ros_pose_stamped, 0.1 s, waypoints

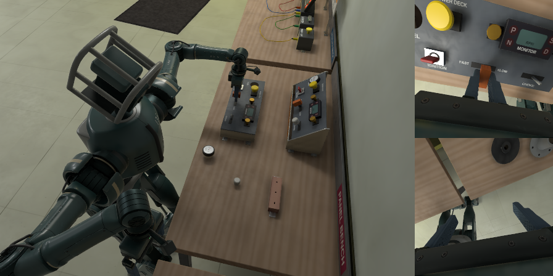R 328 -348 324, 1 0 -100, 0 -100 0, 110. L 243 575 109, -1 0 -100, 17 -99 0, 17. Base. Camera 595 -599 1107, -27 62 -73, 92 40 0
right_pose: {position: {x: 0.3278, y: -0.3481, z: 0.3238}, orientation: {x: 1.000, y: 0.000, z: 0.004, w: 0.002}}
right_gripper: {position: 0.1100}
left_pose: {position: {x: 0.2429, y: 0.5749, z: 0.1090}, orientation: {x: -0.996, y: -0.086, z: 0.003, w: 0.001}}
left_gripper: {position: 0.0172}
base: {forward: 0.0000, left: 0.0000, turn_left: 0.000}

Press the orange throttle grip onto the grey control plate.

right_pose: {position: {x: 0.3282, y: -0.3479, z: 0.3241}, orientation: {x: 1.000, y: 0.000, z: 0.000, w: 0.000}}
left_pose: {position: {x: 0.2430, y: 0.5750, z: 0.1050}, orientation: {x: -0.996, y: -0.090, z: 0.002, w: 0.001}}
left_gripper: {position: 0.0000}
base: {forward: -0.0003, left: -0.0002, turn_left: 0.001}
